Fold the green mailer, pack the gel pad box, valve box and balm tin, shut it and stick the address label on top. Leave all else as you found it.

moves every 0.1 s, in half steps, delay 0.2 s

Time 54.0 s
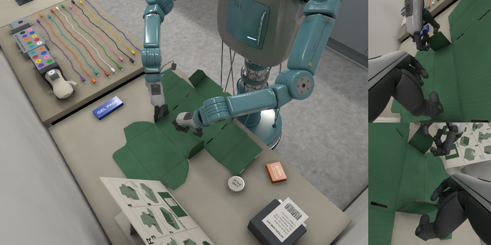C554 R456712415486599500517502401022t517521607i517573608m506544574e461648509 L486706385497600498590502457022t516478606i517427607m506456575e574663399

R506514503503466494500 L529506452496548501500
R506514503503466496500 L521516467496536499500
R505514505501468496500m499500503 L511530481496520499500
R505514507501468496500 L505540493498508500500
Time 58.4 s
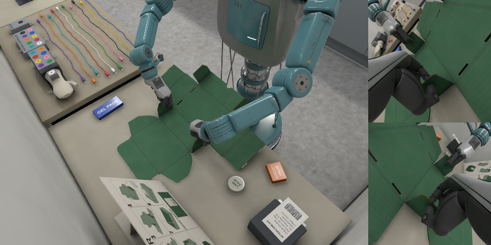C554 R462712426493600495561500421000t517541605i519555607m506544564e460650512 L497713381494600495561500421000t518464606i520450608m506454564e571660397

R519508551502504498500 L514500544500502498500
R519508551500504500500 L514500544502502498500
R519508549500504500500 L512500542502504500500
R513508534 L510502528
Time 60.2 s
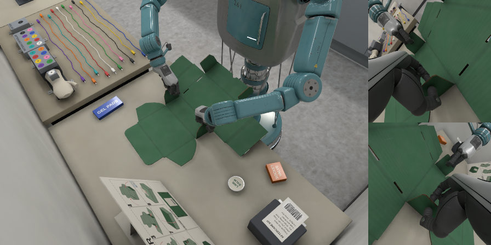C554 R468713442494600495559500419004t517534606i519561608m506544564e455651532 L501714396494600496558500419006t518470606i518442608m506456565e581668400

Lm500501505
hold
Lt500499500
R500498500 L500498500
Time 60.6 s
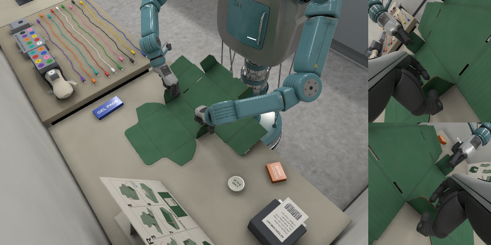C554 R468713442494600495559500419014t517526606i517567608m506544573e455651532 L501714396494600496558500419015t517475606i517432608m506456573e581668400

R500486500 L502488500
R500472502 L502474500
R502458502 L502458500e506484485
R504448503 L504446503
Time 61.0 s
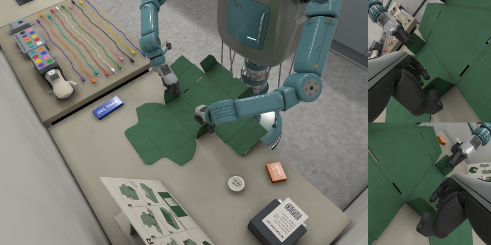C554 R468712442494600495559500419014t517526606i517567608m506544574e454651532 L501712396494600496558500419014t517474606i517432608m506457574e582668399

R504448503 L504448503
R502456502e488472502 L502458502
R502474500e492482499 L502476500
L502490500
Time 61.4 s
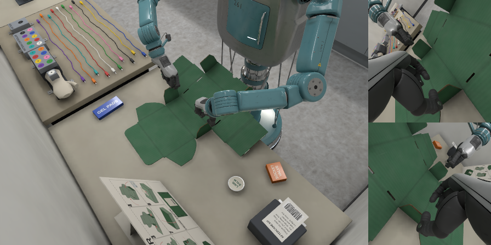C554 R469701442494600495559500419014t517526606i517567608m506544574e452647533 L502701396494600496558500419014t517474606i517432608m506457574e583665396

R500500500
hold
hold
hold
Lt500500501i500499501m500500501
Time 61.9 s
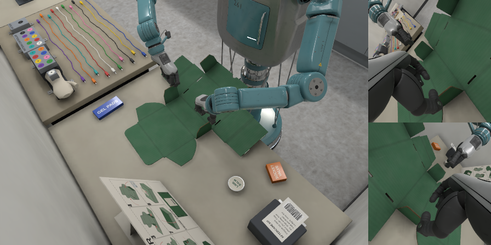C554 R469699442494600495559500419014t517526606i517567608m506544574e451644533 L502699396494600496558500419014t517474606i517432608m506457574e583664396

Lt500508509i499490504m500499506
Lt500528515i500465507m498480531
Lt499548508i502451502m498442540
Lt497551492i504457496m498419524
Lt497535486i504474492m500438504
Lt497517488i503486493m501469493
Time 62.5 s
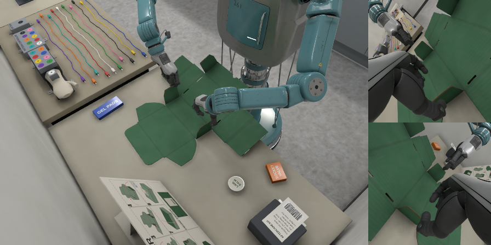C554 R469699443494600495559500419014t517526606i517567608m506544574e451645533 L502699396494600496558500419068t517501621i517399616m504437606e583664396

Lt500507493m500488494
Lm500494497
Rt500499501i500502501m500500501 Li500499500
Rt500492508i499512505m499502509
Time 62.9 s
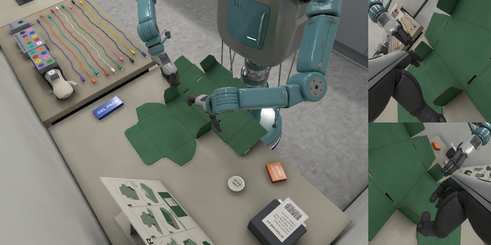C554 R469699442494600495559500419014t517526606i517567608m506544574e451645533 L502699397494600496558500419096t514536607i521371607m504373610e583664396

Rt500472515i499535508m498520531 Lm500499500
Rt499453508i502549502m498557539
Rt497449493i505543495m499579523
Rt495465487i505525492m500561504
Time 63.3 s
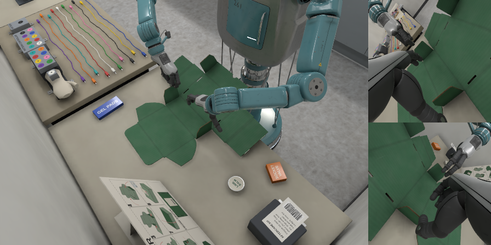C554 R469699442494600495559500419034t518516615i516582614m505547587e451645533 L502699397494600496558500419096t515537606i521370607m504370608e583664396

Rt498483488i503513494m500531494
Rt500495494m500513494
hold
Rt501499499 B498502499
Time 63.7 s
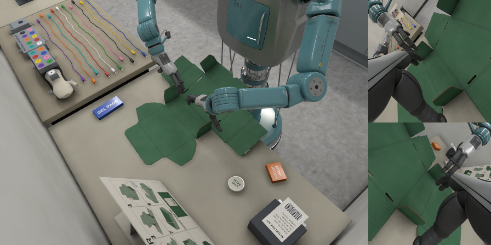C554 R469699442494600495559500419096t514466609i521626609m504624611e451645533 L502699397494600496558500419096t515537606i521370607m504369608e583664396

B491509495
B480520489
B471531483
B465537479
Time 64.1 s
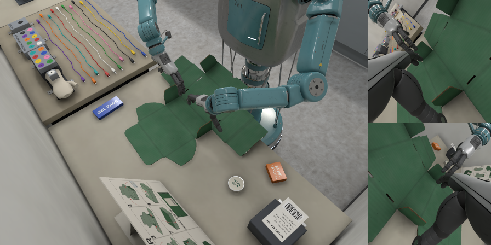C554 R469699443494600495558500419096t515464606i521629607m504630608e453645534 L502699397494600496558500419096t515537606i521370607m504369608e584664395

B463538478
B466534481
B473527485
B484517490
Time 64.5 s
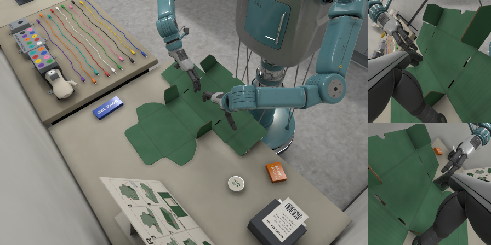C554 R487699447494600496553500415096t515464606i521629607m504631608e476645539 L518699399494600497553500415096t515537606i521370607m504369608e598664393

hold
hold
hold
L500500500
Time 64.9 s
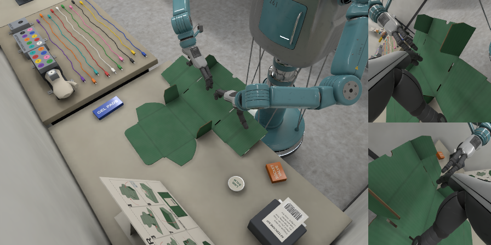C554 R497699449493600496550500414096t515464606i521629607m504631608e489645541 L526699400493600497550501414096t515537606i521370607m504369608e606664391

hold
hold
hold
hold
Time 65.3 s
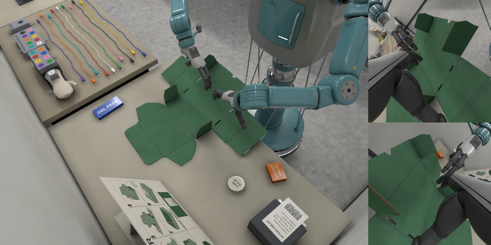C554 R496699449493600496551500414096t515464606i521629607m504631608e488645541 L525699400494600497550500414096t515537606i521370607m504369608e605664391

R491478523497504495500t500501501i500499501m500499501 L493500517497496504500t500499501i500502502m500501501
R481456546493508491500t500506506i500493506m500493506 L487502536497490506500t500493507i500508507m500507506
R475446559492510489500t500512509i500488510m500488510 L485506546495490505500t500488510i500513510m500512510
R478448557492510487500t500512509i500487510m500488510 L484508544495492505500t500489509i500514510m500512510
